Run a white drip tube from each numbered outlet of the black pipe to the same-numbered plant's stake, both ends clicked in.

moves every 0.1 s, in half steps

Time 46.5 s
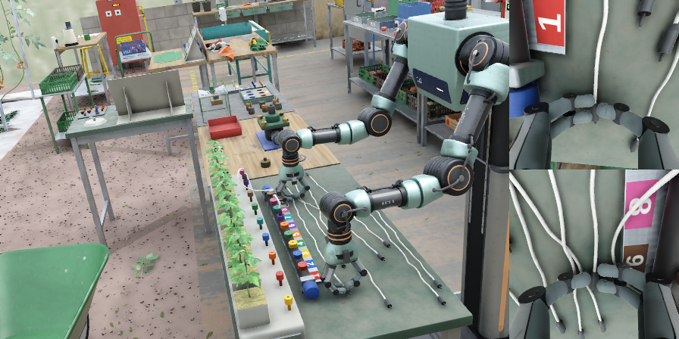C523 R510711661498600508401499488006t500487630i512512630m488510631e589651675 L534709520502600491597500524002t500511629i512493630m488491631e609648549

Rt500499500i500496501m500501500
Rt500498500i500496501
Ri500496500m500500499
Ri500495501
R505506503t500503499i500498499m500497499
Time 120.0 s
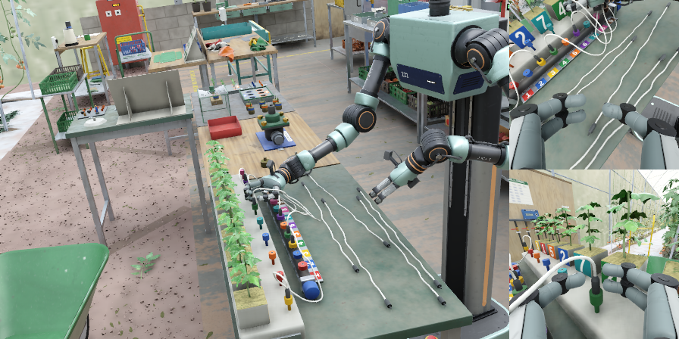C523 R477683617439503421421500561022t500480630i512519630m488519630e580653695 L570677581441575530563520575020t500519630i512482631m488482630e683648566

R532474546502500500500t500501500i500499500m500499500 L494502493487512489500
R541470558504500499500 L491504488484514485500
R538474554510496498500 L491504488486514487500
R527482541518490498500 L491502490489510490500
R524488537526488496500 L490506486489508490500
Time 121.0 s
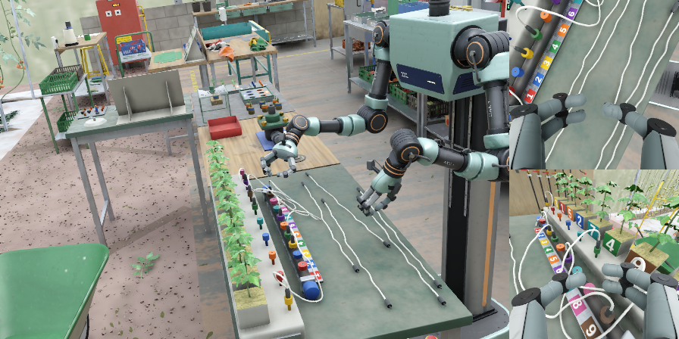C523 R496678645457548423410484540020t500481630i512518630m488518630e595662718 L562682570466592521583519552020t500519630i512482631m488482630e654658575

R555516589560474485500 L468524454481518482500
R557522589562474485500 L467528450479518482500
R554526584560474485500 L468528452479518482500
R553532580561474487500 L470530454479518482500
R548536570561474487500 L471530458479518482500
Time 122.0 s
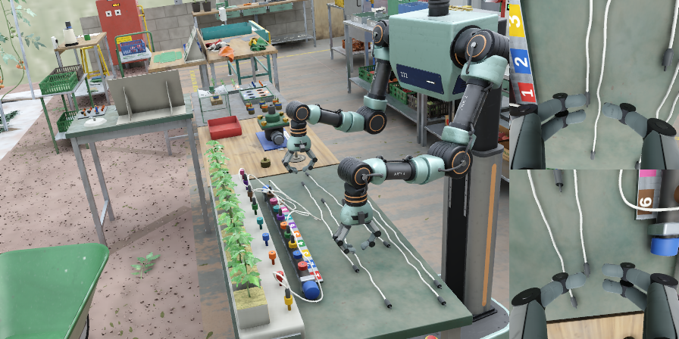C523 R520696684495600499401495484020t500481630i512518630m488518630e594661712 L548699548499600494598502518020t500519630i512482631m488482630e621652582

R514536515521490495500 L493524489493506496500
R511538510508496498500 L496524493
R506526507 L500516498
hold
L502498501
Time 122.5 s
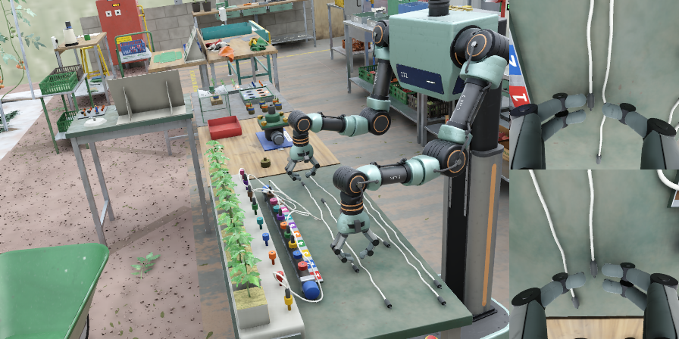C523 R522703686498600508402500479020t500481630i512518630m488518630e596662709 L547704546501600491599500516020t500519630i512482631m488482630e619651583

hold
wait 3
R502498500 L504498499
hold
hold
hold
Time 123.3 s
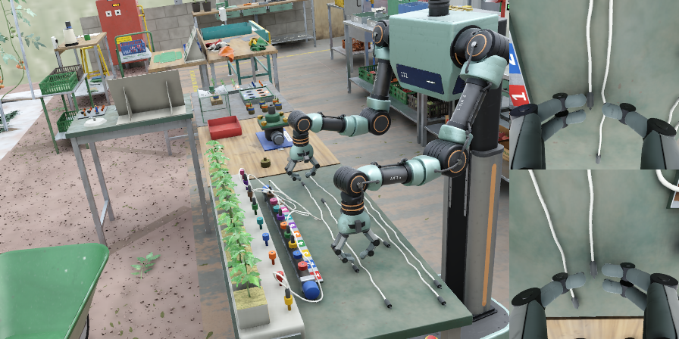C523 R522703686498600508402499479020t500481630i512518630m488518630e596662709 L547704546501600491599500516020t500519630i512482631m488482630e619651583

R500514502500498500500 L494508499500496500500
R500528502502496500500 L489518499500492500500
R500530502 L489524499500492500500
R500524502 L496522499
R502520501 L500520500500498500500
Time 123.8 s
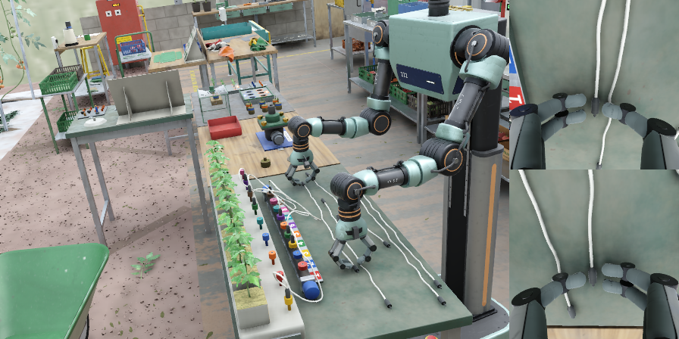C523 R522709686498600509403500477020t500481630i512518630m488518630e597662709 L545709545502600491598500520020t500519630i512482631m488482630e617650582

R502516501 L502516501
R502510501 L502510501
R502506501 L502506501
R500502500
hold
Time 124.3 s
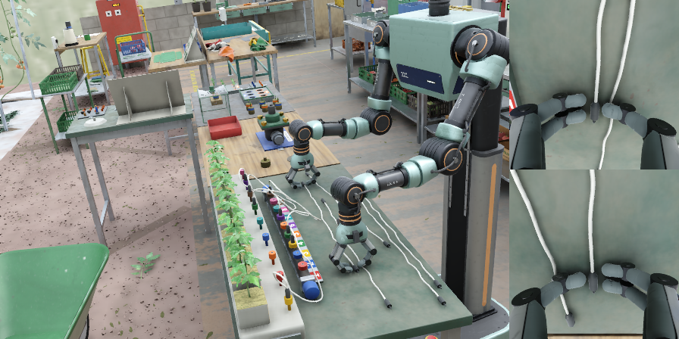C523 R522712686498600509403500477020t500481630i512517630m488518630e597662709 L545712545502600491598500521019t500519629i512482631m488482630e616649582

hold
Ri500501501 L500502502
Lt500501501
hold
Ri500502502
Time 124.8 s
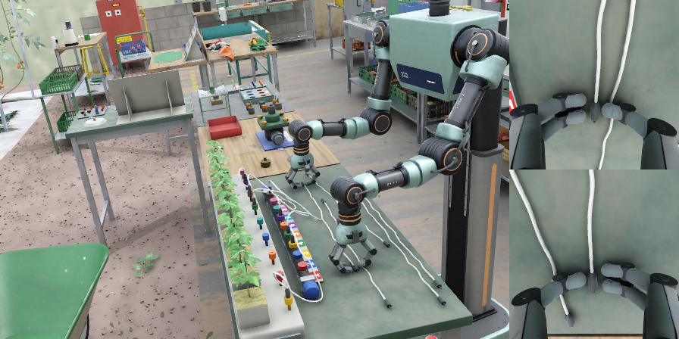C523 R522712686498600509403500477019t500481629i512517630m488518630e597662709 L545712545502600491598500521020t500519629i512482631m488482630e616649582

hold
Rt500505500i500496501m500495500 Lt500496501i500505500m500505500
hold
Ri500496501 Lt500496500i500505500m500505500
Rt500504500i500496500m500495500 Lt500497500i500505500m500505500
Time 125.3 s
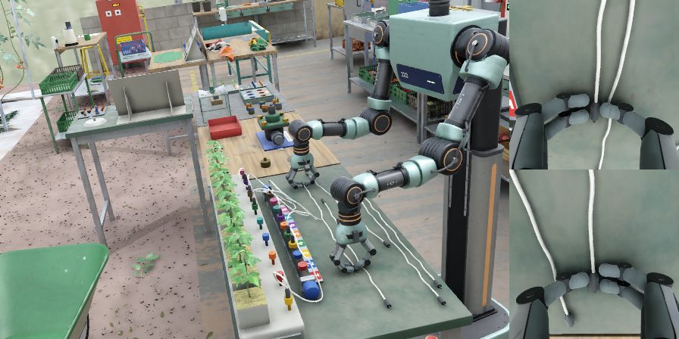C523 R522712686498600509403500477011t500485629i512513630m488514630e597662709 L545712545502600491598500521012t500516629i512486631m488486630e616649582

Ri500496501m500495500 Lt500497500i500505500m500505500
Rt500503500i500496501 Li500505500m500505500
R502500501t500498500i500496501m500501500 Lt500500501i500505500m500501500
Ri500495501 Lt500502501i500505500m500499500
Ri500495500 Li500506500
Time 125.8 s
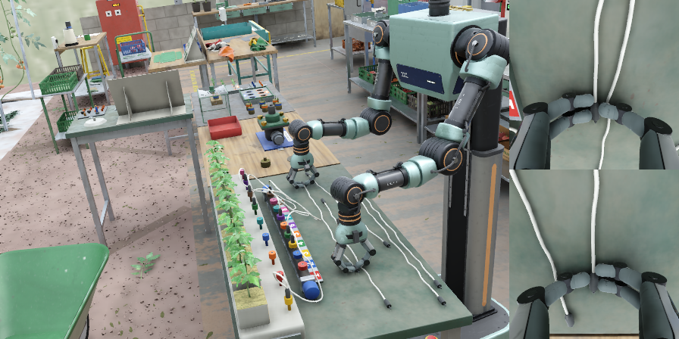C523 R522712686498600509403500477008t500485630i512508630m488512631e597662709 L545712545502600491598500521006t500514629i512492631m488490631e616649582

Ri500495500 Lt500499500i500502499m500501499
Rt500503499i500499499m500498499 Lt500496498i500503497m500504498
Rt500512493i500493495m500491495 Lt500495498m500505498
Rt500520487i500487491m500484491 Li500503498
Rt500523483i500482488m500481488 Lt500497500i500502499m500503499
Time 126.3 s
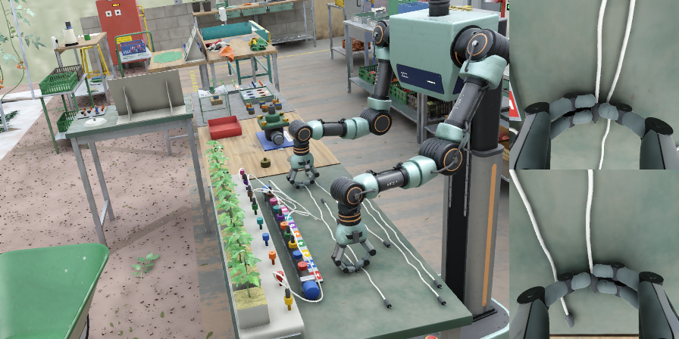C523 R522712686498600509403500477003t500488628i512506630m488511630e597662709 L545712545502600491598500521005t500514628i512494630m488491630e616649582

Rm500482489
hold
Rt500519486i500483489m500483490
Rt500520485i500482488m500482489
Rt500521484i500481488m500481488
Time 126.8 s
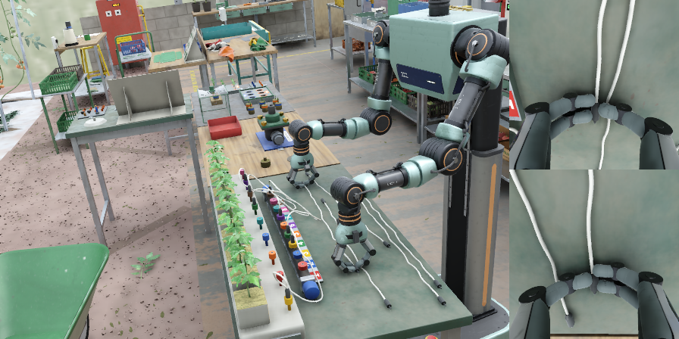C523 R522712686498600509403500477002t500489628i512506630m488510630e597662709 L545712545502600491598500521005t500514629i512493631m488491630e616649583

hold
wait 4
L502504501t500497499
Lt500499499i500499499m500500499
Lt500503501i500493500m500495500
L500500502t500505501i500489500m500492500
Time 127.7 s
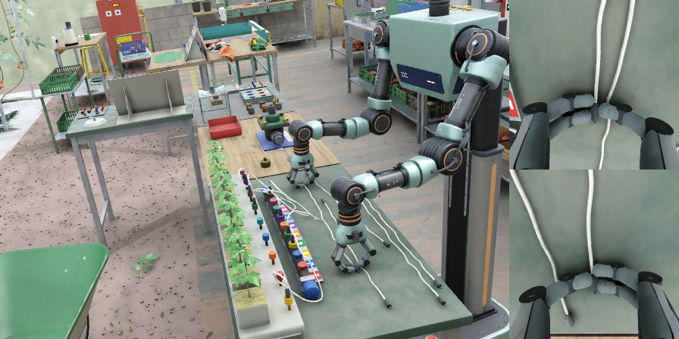C523 R522712686498600509403500477002t500489628i512506630m488510630e597662709 L545712545502600491598500521008t500514628i512490630m488488630e616649583

L500486502i500490500m500492500
L502468501t500505502
L502460501m500498500
L502468501t500501500i500499500
L502480501
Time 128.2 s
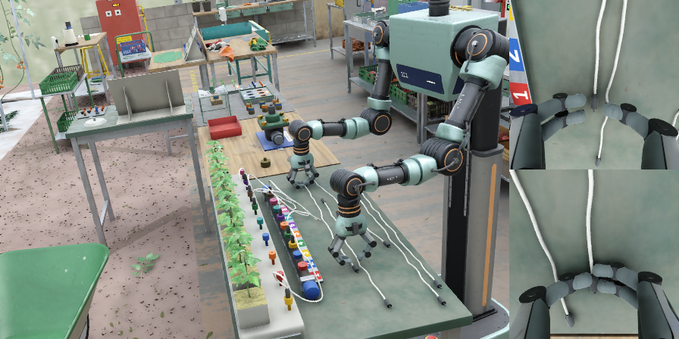C523 R522712686498600509403500477002t500489628i512506630m488510630e597662710 L545705545502600491598500521021t500520630i512482631m488482630e617650582

hold
Lt500499500
hold
hold
L500508500
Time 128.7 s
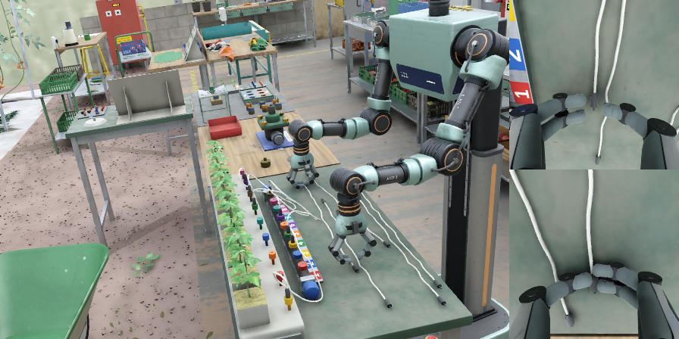C523 R522712686498600509403500477002t500489628i512506630m488510630e597662709 L545705545502600491598500521020t500519630i512482631m488482630e617650582

L498518499
L500522500
L500520500
L500520502
L500516500
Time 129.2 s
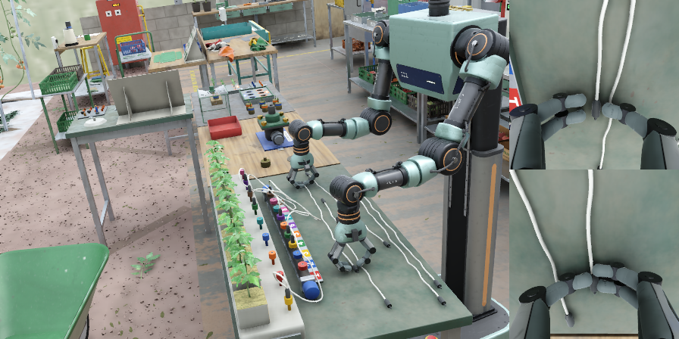C523 R522712686498600509403500477002t500489628i512506630m488510630e597662710 L544711545502600491598500521020t500519630i512482631m488482630e616649582

L502512501
L502508501
hold
Lt500501501
hold
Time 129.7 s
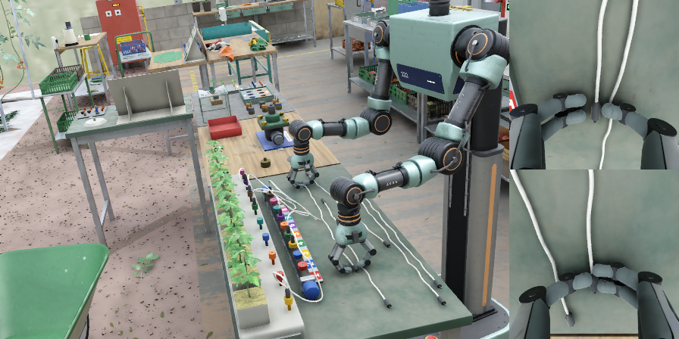C523 R522712686498600509403500477002t500489628i512506630m488510630e597662709 L544712545502600491598500521019t500518628i512482630m488482630e616649582

hold
Lt500501502
hold
Lt500496501i500505500m500505500
hold
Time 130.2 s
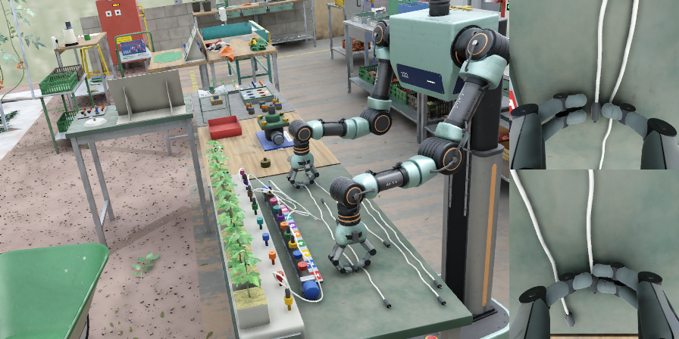C523 R522712686498600509403500477002t500489628i512506630m488510630e597662709 L544712545502600491598500521016t500517629i512484631m488484630e616649582

Lt500501501i500505500
L500504500i500505500m500505500
Li500505500m500505500
Li500505500
L502504501i500505500m500505500
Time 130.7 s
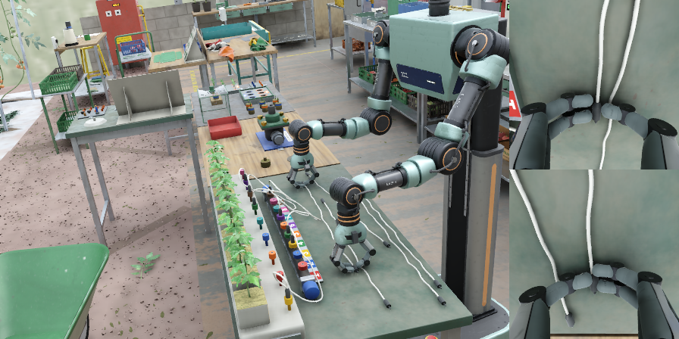C523 R522712686498600509403500477002t500489628i512506630m488510630e597662709 L544712545502600491598500521010t500518628i512491630m488491630e615649582

Li500505500m500505500
Li500505500m500505500
Li500505500m500499500
Li500505500
Lt500496500i500502499m500503499
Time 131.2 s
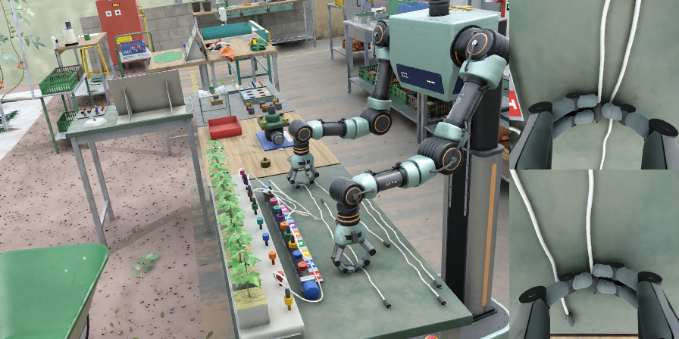C523 R522712686498600509403500477002t500489628i512506630m488510630e597662709 L544712545502600491598500521007t500518628i512497631m488492631e615649582

Lt500487494i500508494m500511494
Lt500479488i500514489m500518489
Lt500477485i500518487m500520487
Lt500477485
hold
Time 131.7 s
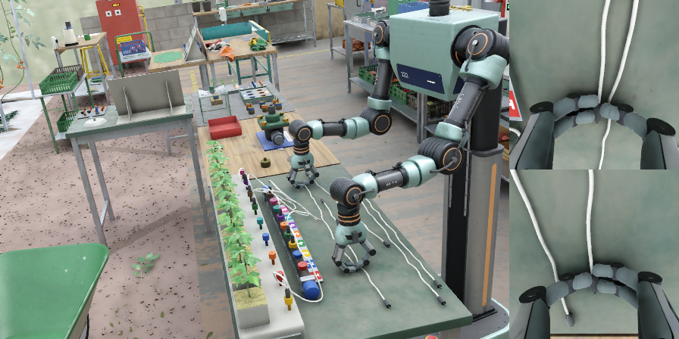C523 R522712686498600509403500477002t500489628i512506630m488510630e597662709 L544712545502600491598500521002t500516629i512497630m488494631e616649582

Lt500476484i500518487m500521486
hold
hold
R500488500490504502500 L500490500507490511500t500476483i500519486m500522485
R500472498479510505500 L500474500516482523500
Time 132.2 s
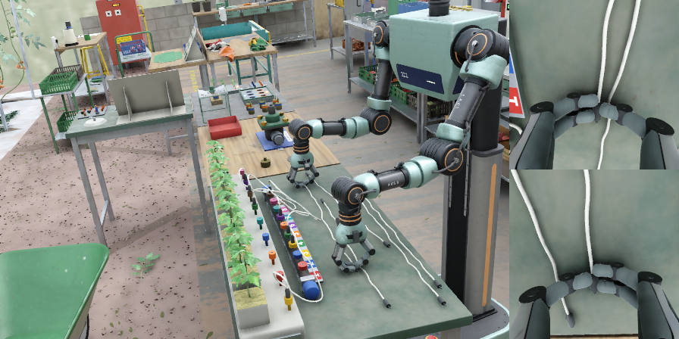C523 R522711686497600504402498479002t500489628i512506630m488510630e597662711 L544710545498600495597504525002t500515629i512497631m488494632e617649582

R497454495469516508500t500520485m500482489 L498456499525474533500
R497446488463520509500t500517488i500484490m500484491 L492444502530470540500m500522485
R493442479459522510500t500516489i500486491m500486492 L484442504533468543500i500520485
R487442472455522511500t500517488i500485490m500485491 L476444504534466545500t500478485i500518487m500521486
R483442465455522511500t500519486i500483488m500483489 L468450506534466547500t500476482i500520485m500522484
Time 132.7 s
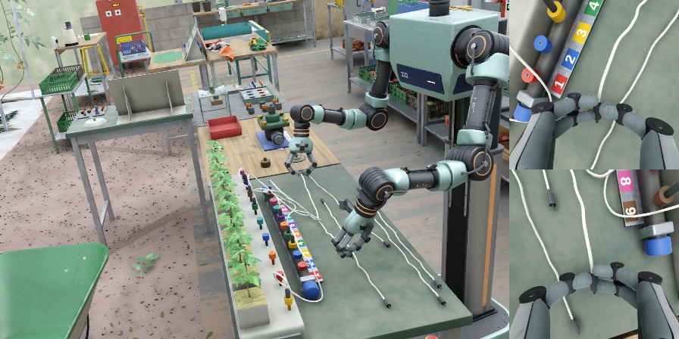C523 R519696680485595471401485501002t500489629i512506631m488510630e598662726 L538697546460590516579525555002t500515630i512497632m488495632e632652572

R482446459455522511500t500521484i500481487m500481488 L463454507536466547500t500475481i500521484m500523483
R479448456456522513500m500482488 L459460508536466547500
R481452455458520512500 L457464509534466545500
R478452452457522511500t500519486i500483489m500483490 L453470511534466545500
R478456452457522511500 L451476512534466545500
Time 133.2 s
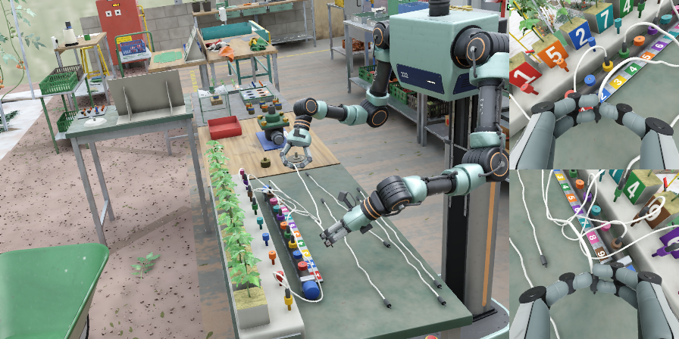C523 R512683667467575442406481528002t500489629i512506631m488510630e600661733 L525686548422559522545529585002t500515630i512498632m488495632e642654569

R477460450456522513500t500516489i500485491m500486492 L451482512534466547500t500476483i500519486m500522485
R480464453458522512500t500518487i500484489m500484490 L453486511532466546500t500475481i500521484m500523483
R484470459460520512500t500516489i500485491m500486492 L457494511531468544500
R487476464464518511500 L461498510528470540500
R489482474469516508500 L471502507524474531500t500476482i500520485m500523484
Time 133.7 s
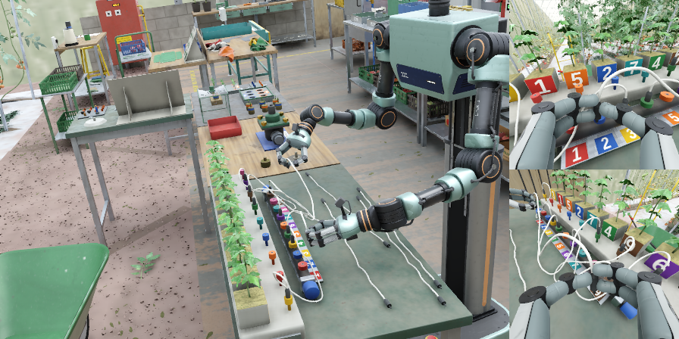C523 R507674655449547428415486551002t500489629i512506631m488510631e607663729 L513684551402520507510512599002t500515630i512498632m488495633e642658579

R491486480475514506500i500485490 L477504506519480526500t500478485i500517487m500520486
R494488485477512508500 L481504505515484521500t500480487i500516489m500519488
R497492486477510508500 L483506504512488516500i500516488
R499492486471514507500 L481512505506492509500t500480486
R496492484465516509500 L478516503
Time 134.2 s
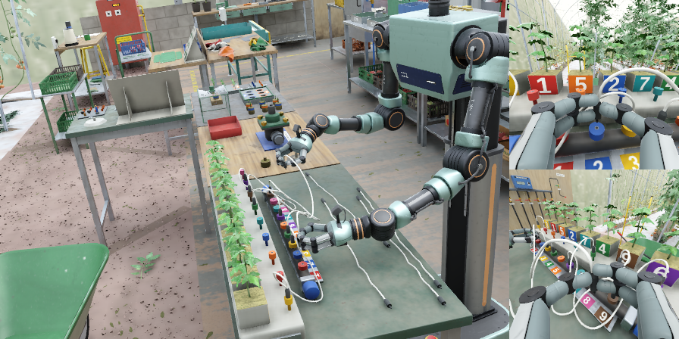C523 R505671651438525426423495563002t500489629i512506631m488510631e614664724 L507687551400506497497502600002t500515631i512497632m488495633e635658585

R500496490471514509500 L484516502
R501498498481512507500 L492512502
R502498501490506502500 L499506502
R502498501496502501500
hold
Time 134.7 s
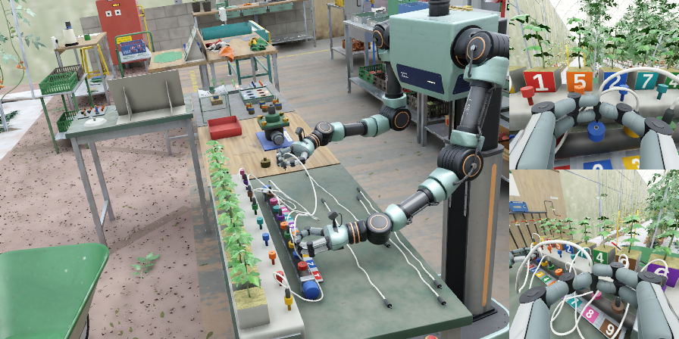C523 R504671650432514428428500569002t500489629i512506631m488510631e618664720 L505690551400506497498502600002t500515631i512497632m488495633e631657585

hold
hold
hold
L502500501498500499500
L500502502495502497500
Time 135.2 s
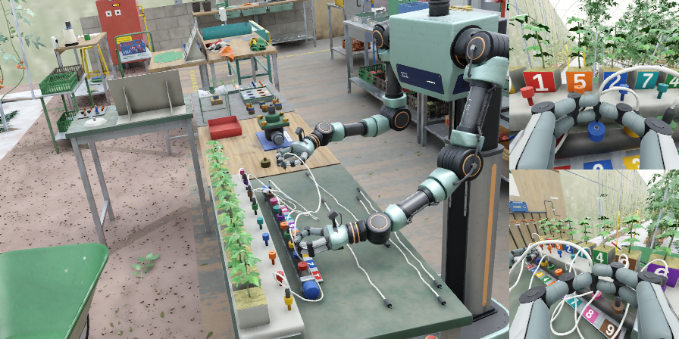C523 R504671650432514428428500569002t500489629i512506631m488510631e618664720 L505690551400507497498503600002t500515631i512497632m488495633e631657585

L500506502
L502506501
L510504498
L517500494
L518498491
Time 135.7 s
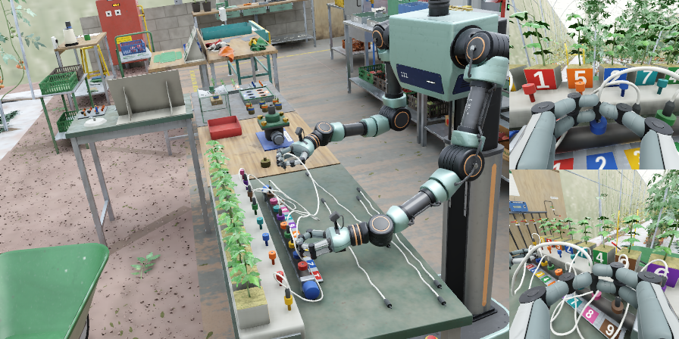C523 R504671650432514428428500569002t500489629i512506631m488510631e618664720 L507691551400508498498504600002t500515631i512497632m488495633e632657585

L517496492
L509498496
hold
L493494506
L488490509
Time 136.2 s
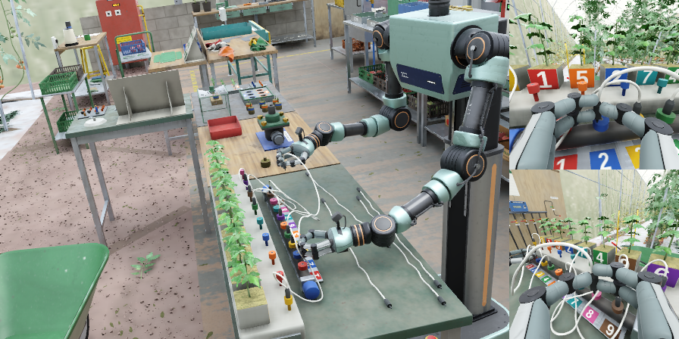C523 R504671650432514428428500569002t500489629i512506631m488510631e618664720 L507691550400508498499504600002t500515631i512497632m488495633e633657584

L488486509
L494484508
L497486505
hold
hold
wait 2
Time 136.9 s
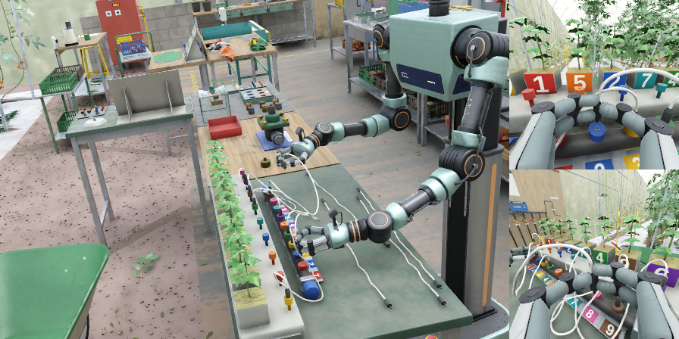C523 R504671650432514428428500569002t500489629i512506631m488510631e618664720 L506689551400508498498504600002t500515631i512497632m488495633e632657585

L502504501
L502508501
L502510501
L502510501
L502510501
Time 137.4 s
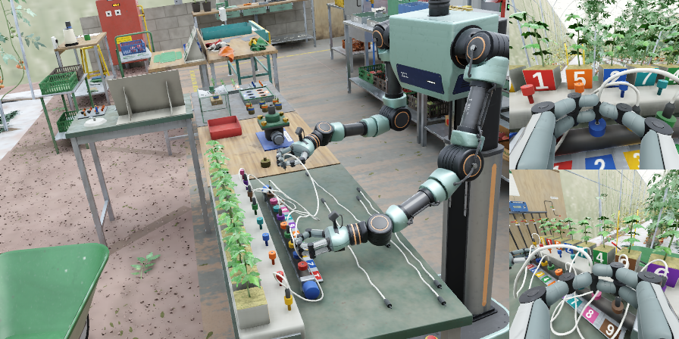C523 R504671650432514428428500569002t500489629i512506631m488510631e618664720 L506691551400508498498504600002t500515631i512497632m488495633e631657585

L502510501500500498500
L504516501t500479485i500517487m500519486
L506522501499500496500t500477483i500519486m500521485
L506522499t500475481i500520484m500523483
Lt500474479i500521483m500524482
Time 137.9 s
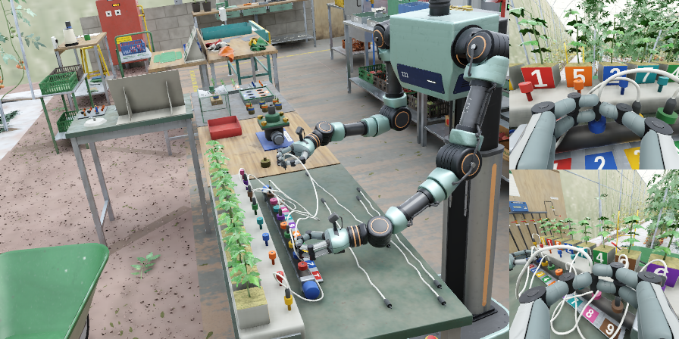C523 R504671650432514428428500569002t500489629i512506631m488510631e618664720 L506693551400508499499504600002t500515631i512497633m488495633e629656585

hold
hold
L508526500499498496500
L510534500499498494500
L512542497
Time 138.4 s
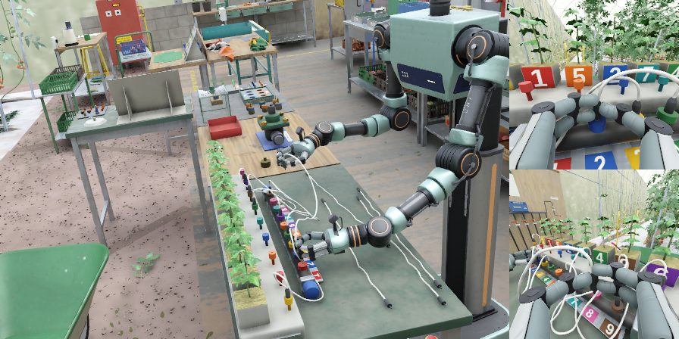C523 R504671650432514428428500569002t500489629i512506631m488510631e618664720 L506693551400508498499505600002t500515631i512497633m488495633e629656585

L514548497500500492500
L512542497
L512538497501498494500
L508526500501498498500
L504512501502498500500
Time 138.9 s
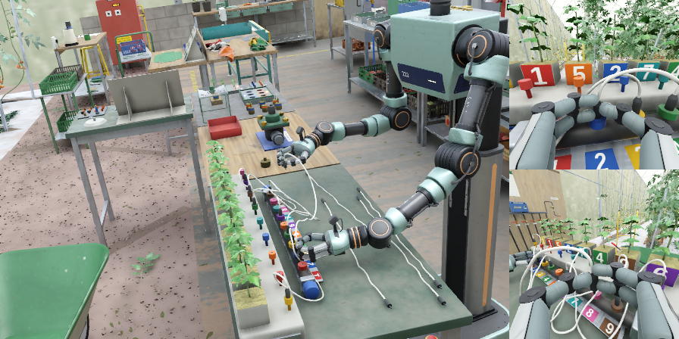C523 R505671651432513428428500569002t500489629i512506631m488510631e618664720 L506694551400508498499505600002t500515631i512497633m488495633e628656584

L502500501
L500494502500500502500
L500492502
hold
hold
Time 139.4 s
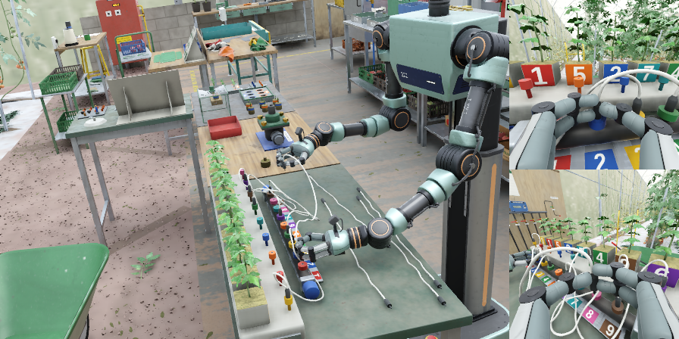C523 R504671650432514428428500569002t500489629i512506631m488510631e618664720 L506694551400508498498504600002t500515631i512498633m488495633e630657585

Lt500474480m500523482
L500494502t500480486i500513488m500516487
Lt500493495i500497495m500500494
Lt500503499i500486498m500489497
Lt500505500i500485499m500487498
L506494499t500506500i500486500m500487500
